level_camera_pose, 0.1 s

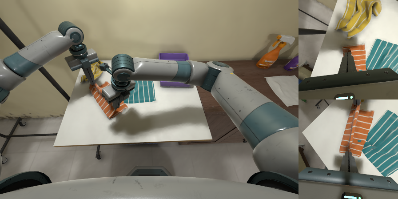R -158 543 327, -29 96 3, 68 18 71, 2. L -308 540 476, -3 100 -7, 78 7 62, 2. Base. Head 0 56. Camera 1445, 0 83 56, 100 0 0
R460636332471596503568518571002 L423635369497600493578507562002 B500500500 E500500

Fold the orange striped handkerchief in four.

R465640336467594498567524570000 L427640373500599490568508573000 E501499
